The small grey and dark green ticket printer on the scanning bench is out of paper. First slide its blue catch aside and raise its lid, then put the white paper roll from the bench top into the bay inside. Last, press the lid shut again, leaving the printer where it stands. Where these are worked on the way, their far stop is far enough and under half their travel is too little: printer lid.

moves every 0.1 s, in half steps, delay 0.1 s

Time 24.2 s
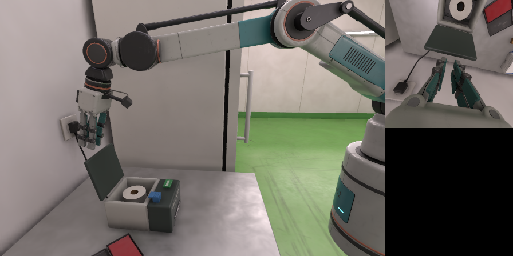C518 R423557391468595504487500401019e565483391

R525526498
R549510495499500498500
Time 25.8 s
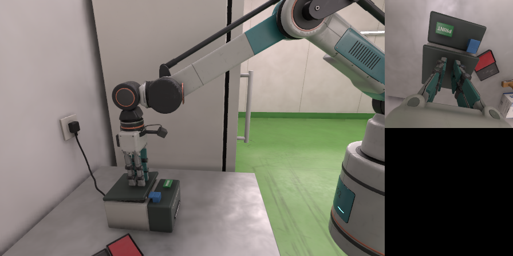C518 R458587387500600500488500401019e569476391

R503506501
R503504501
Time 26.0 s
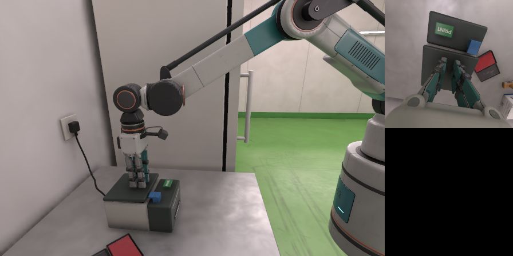C518 R459588387500600500488500401019e568477391

hold
R501502502
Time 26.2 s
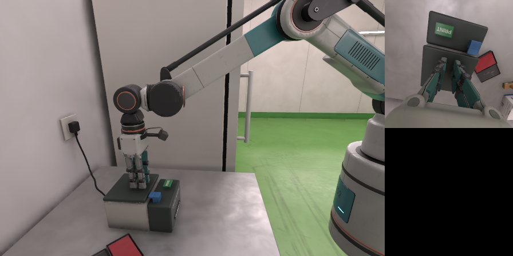C518 R459589387500600500488500401019e568477391

R501504502
R501506502
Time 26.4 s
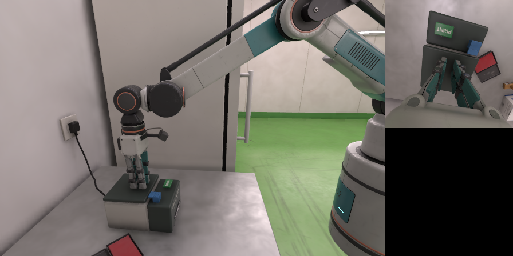C518 R459589387500600500488500401019e568477391

R501504502
R501504502
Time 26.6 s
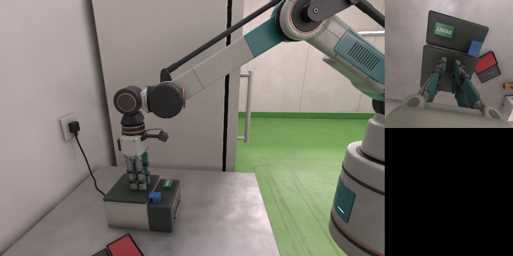C518 R459589387500600500488500401019e568477391

hold
hold
R501492502
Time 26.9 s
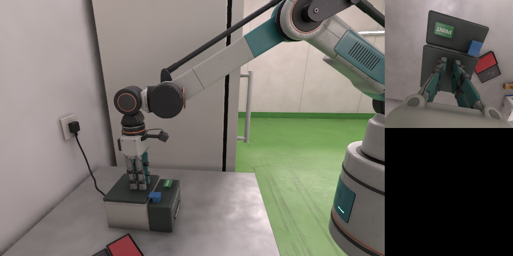C518 R459589387500600500488500401019e568477391

R503478501500500500540
R510448501500500500540
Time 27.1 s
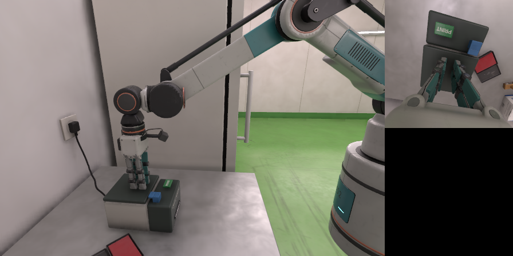C518 R459589387500600500488500401019e568477391

R521426499500500500540
R538420497500500500540
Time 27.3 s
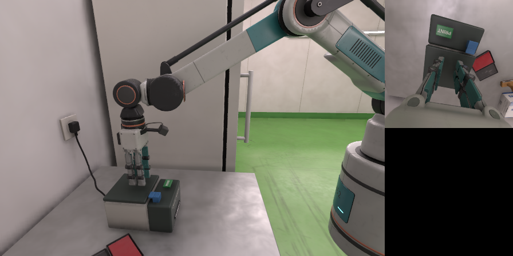C518 R460582387500600500488500401044e570474391

R553424495500500500540
R561432495500500500540
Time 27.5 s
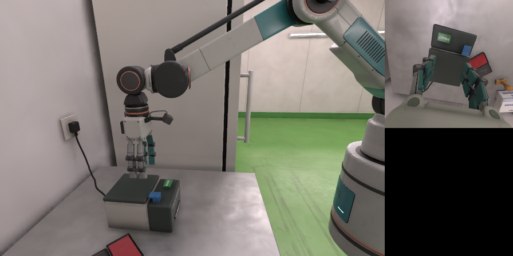C518 R465574386500600500488500401076e574468390

R560444493500500500536
R544460495
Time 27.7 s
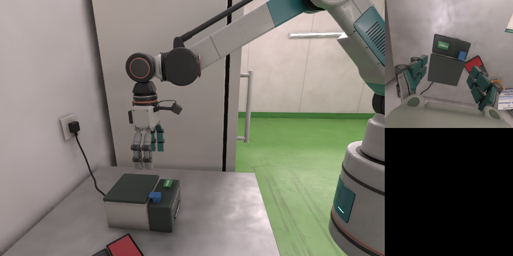C518 R471567386500600500488500401113e581460390

R528474499
R513488501
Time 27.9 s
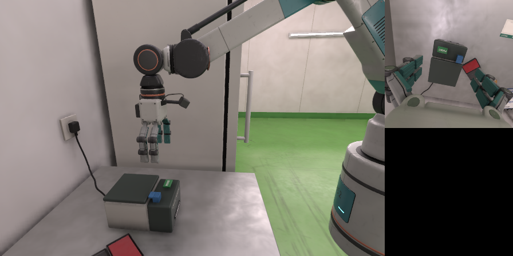C518 R475563385500600500488500401120e586456390

hold
hold
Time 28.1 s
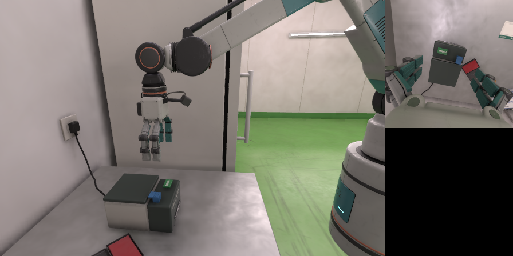C518 R476563385500600500488500401120e587454390

hold
hold
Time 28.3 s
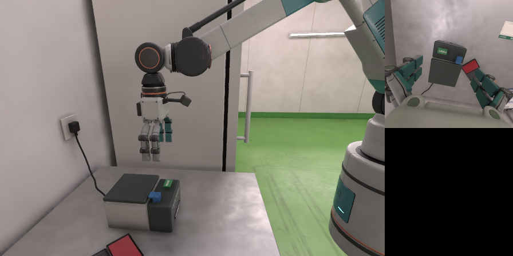C518 R476563385500600500488500401120e587454390

hold
hold
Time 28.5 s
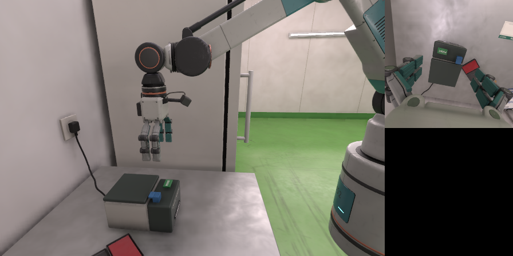C518 R476563385500600500488500401120e587454390

hold
hold
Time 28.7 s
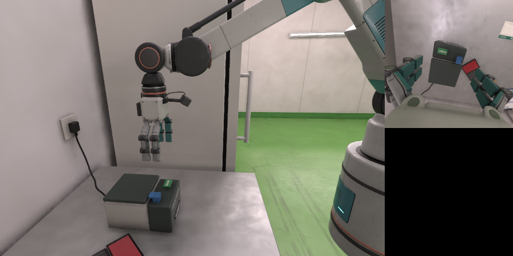C518 R476563385500600500488500401120e587454390

hold
hold
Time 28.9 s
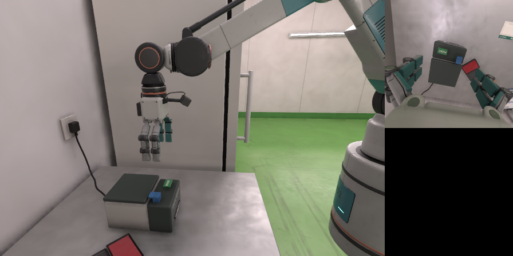C518 R476563385500600500488500401120e587454390

done
